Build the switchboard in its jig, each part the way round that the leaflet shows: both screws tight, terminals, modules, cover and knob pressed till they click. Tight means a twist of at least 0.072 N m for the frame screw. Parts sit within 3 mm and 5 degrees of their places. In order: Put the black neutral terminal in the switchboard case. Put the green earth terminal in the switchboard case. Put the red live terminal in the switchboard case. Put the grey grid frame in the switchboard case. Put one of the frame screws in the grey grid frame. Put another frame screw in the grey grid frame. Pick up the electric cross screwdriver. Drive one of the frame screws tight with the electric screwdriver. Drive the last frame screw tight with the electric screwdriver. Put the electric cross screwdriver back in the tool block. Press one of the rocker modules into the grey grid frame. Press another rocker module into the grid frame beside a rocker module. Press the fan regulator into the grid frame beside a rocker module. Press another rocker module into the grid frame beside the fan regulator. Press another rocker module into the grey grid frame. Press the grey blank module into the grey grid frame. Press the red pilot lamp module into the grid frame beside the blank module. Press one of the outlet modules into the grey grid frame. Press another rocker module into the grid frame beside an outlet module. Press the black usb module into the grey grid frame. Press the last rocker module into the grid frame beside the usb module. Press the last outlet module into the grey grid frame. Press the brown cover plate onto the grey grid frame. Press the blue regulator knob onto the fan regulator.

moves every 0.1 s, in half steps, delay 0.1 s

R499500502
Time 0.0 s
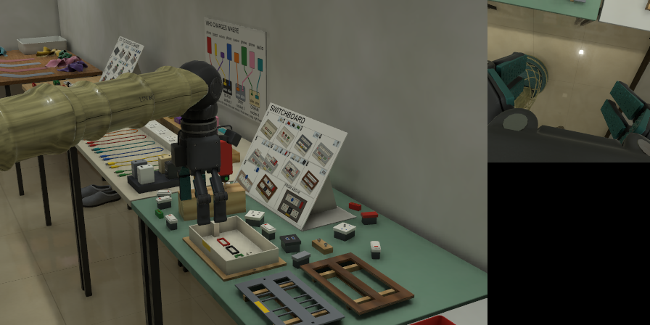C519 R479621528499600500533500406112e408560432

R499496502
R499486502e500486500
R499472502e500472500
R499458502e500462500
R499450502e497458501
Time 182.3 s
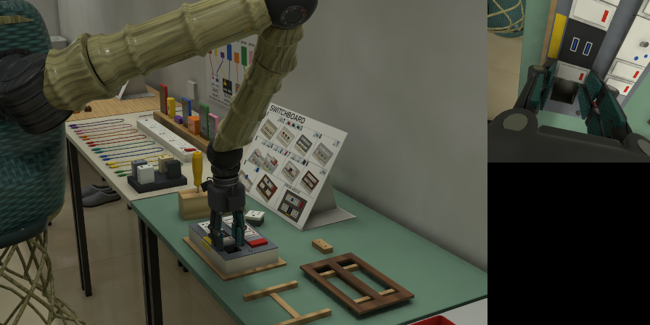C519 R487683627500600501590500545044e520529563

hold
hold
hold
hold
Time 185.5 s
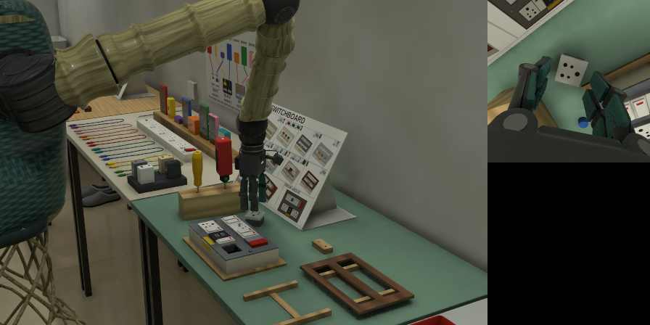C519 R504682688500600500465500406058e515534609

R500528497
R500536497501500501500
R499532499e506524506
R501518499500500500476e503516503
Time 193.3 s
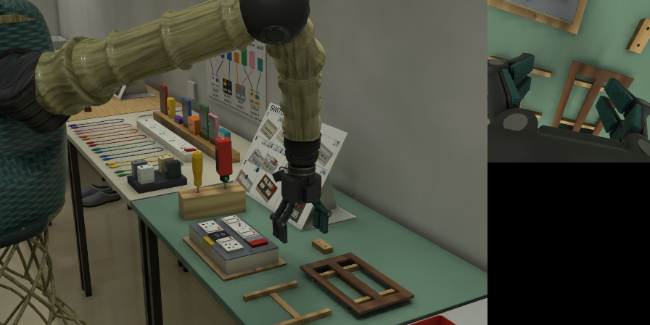C519 R538671606499600501590501545099e512532522

R632522459e510538493
R621536464e517542509
R601552470e522544523
R565556482500498497500e522538529
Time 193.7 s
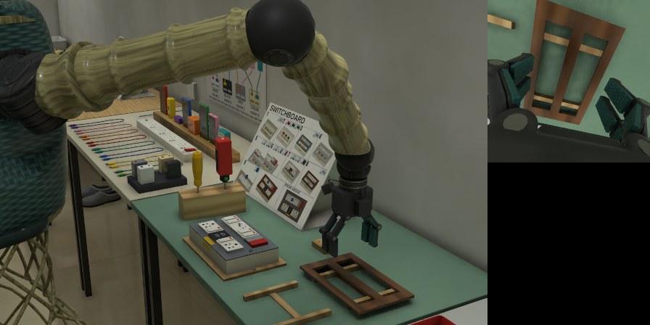C519 R564679598498600501590501544099e515542523

R530552494e517530523
R506534500e511518517
R497514500e504506507
Re501502501
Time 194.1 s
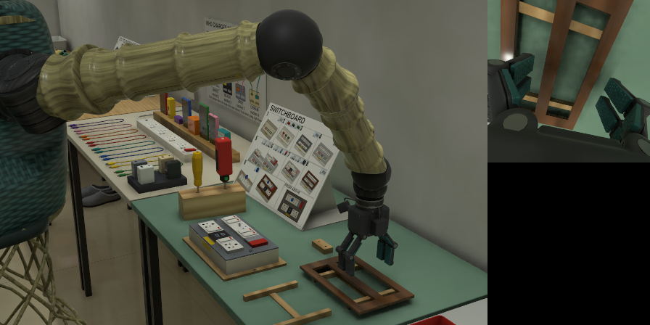C519 R568687597499600501589500545099e517546526

hold
R499500501
R500510503499500499500
R503526506
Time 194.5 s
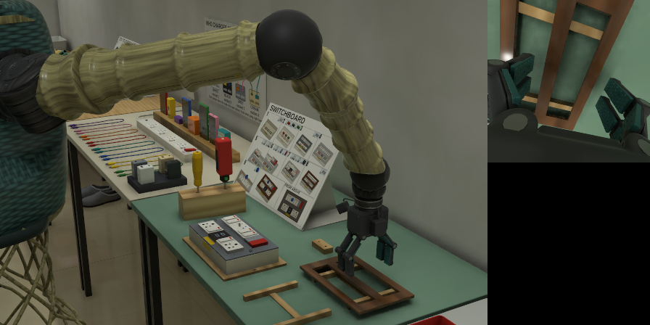C519 R568688597500600500589500545099e518546527

R503532506
R500526503
R500514500
R499504499499500499477
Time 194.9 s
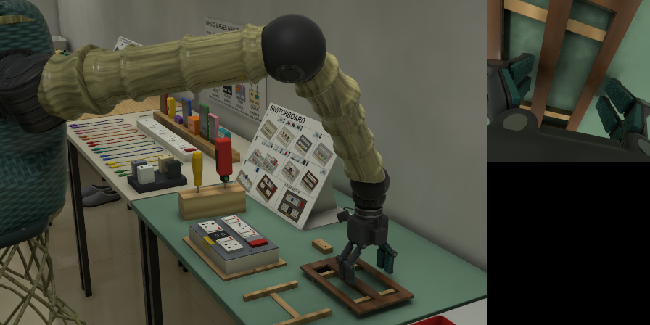C519 R569693597500600500589500545099e519549530

hold
hold
R499498501
hold
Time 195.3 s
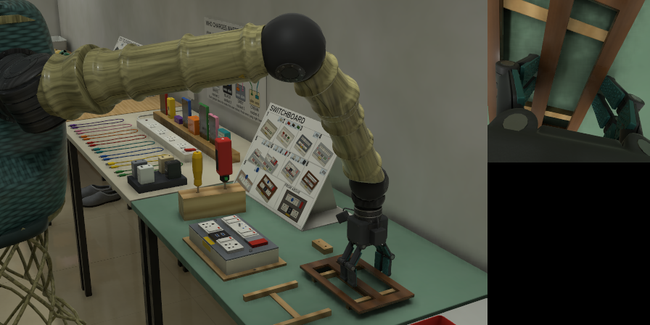C519 R568693597500600499589500545087e520548531

hold
hold
hold
hold
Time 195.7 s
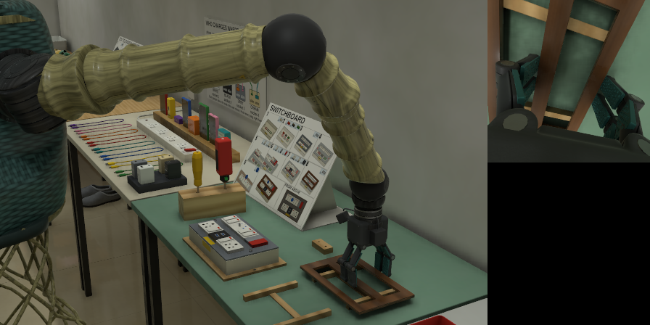C519 R569693597501600499589500545086e520548531

hold
hold
R497496500
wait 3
R499480501
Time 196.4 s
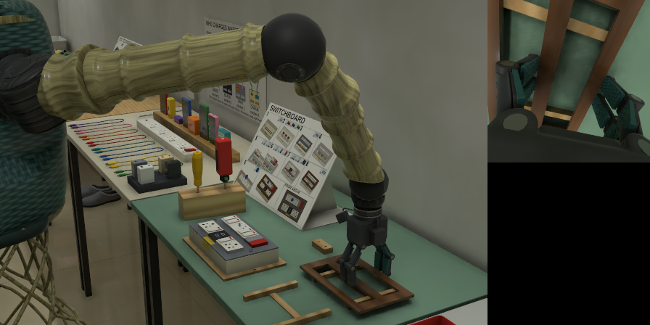C519 R568693597501600499589500545086e519548531

R496458504e489484477
R480432514
R458420526
R431424547e483448494
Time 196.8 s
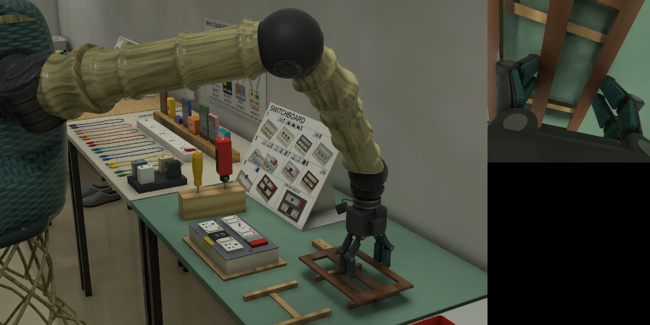C519 R566683599501600500589499545086e516541526

R407440565e488450511
R394458574e496452534
R388470577e500456550
R385482577e504462562
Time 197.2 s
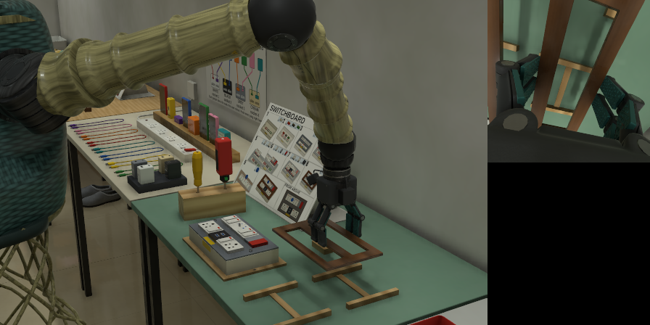C519 R546671613501600499589499545086e515531532

R385488577e506466569
R385494577501502501500e507470579
R385498577e507474588
R385504577e508482598
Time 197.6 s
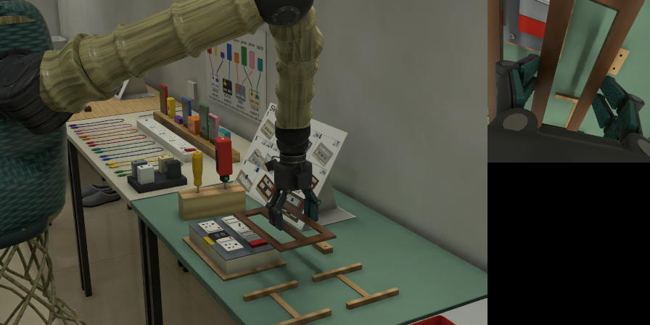C519 R522669629502600499590499544087e516523550

R388512574e508490603
R401524565e508502601
R423534552
R454540530
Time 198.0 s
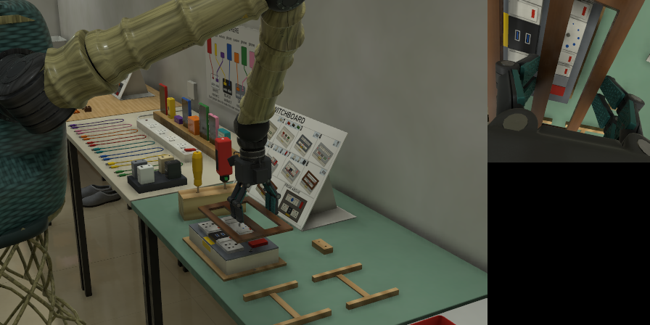C519 R500673644502600499590499544087e517523572

R479538512
R494524503
R497508500501500501500
hold
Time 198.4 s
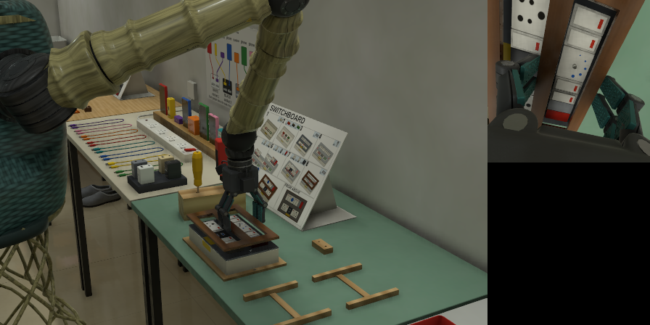C519 R496679646501600500590499544087e519526577

R499498501
hold
R503508500
R504514499
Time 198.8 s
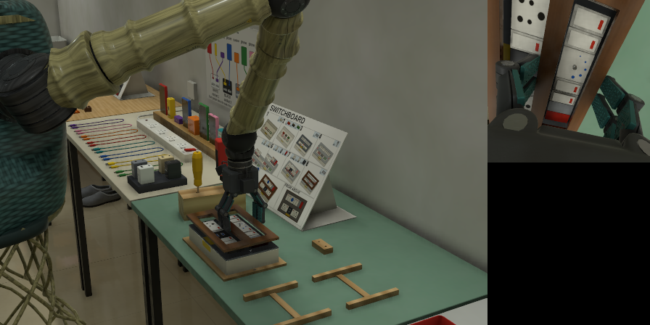C519 R496679647501600500590499544087e519527577

R501516499
R500512500e504512502
Re503508500
hold
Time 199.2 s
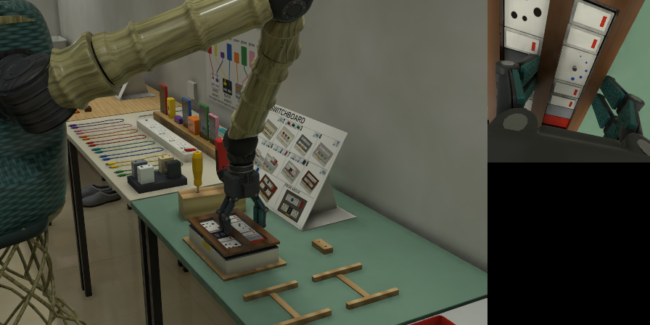C519 R497682646500600499590500545087e519529578

hold
hold
hold
hold
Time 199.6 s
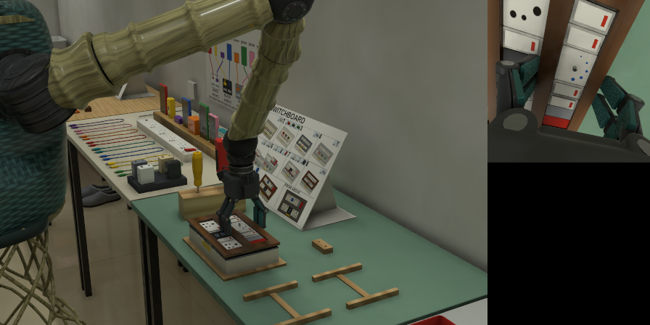C519 R497683646501600500590499545087e520529578

R500500500500500500510
hold
hold
hold
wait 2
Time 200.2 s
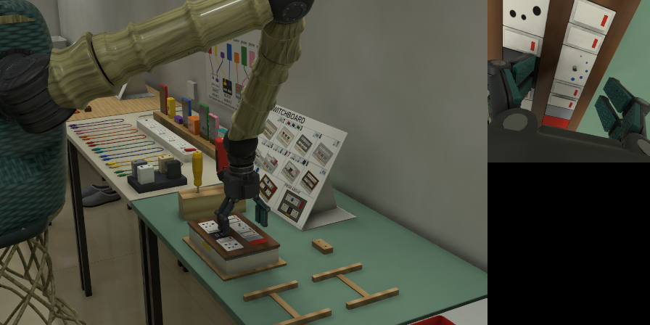C519 R497683646500600500590500545097e520529578

R499494501
R499486501
R500484500
R501488501
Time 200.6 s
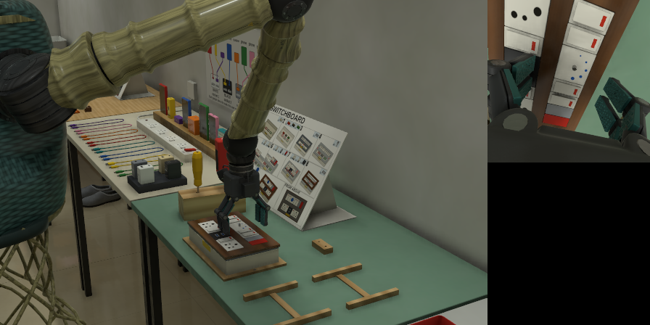C519 R497681646501600500590500545097e519527577

R501494501
hold
hold
R500500500500500500460
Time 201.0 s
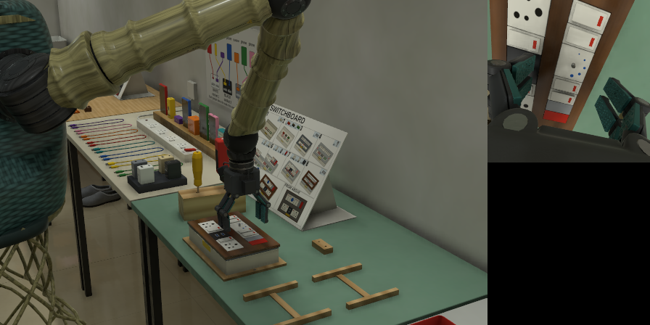C519 R497680646501600500590500545097e519527577

R500498500500500500460
R500498500500500500460
hold
hold
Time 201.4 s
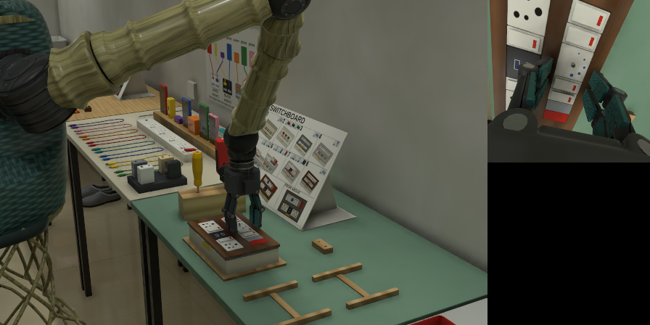C519 R497680646501600500590500545053e519527577

R499500501
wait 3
R500502500
R500506500
R499508501
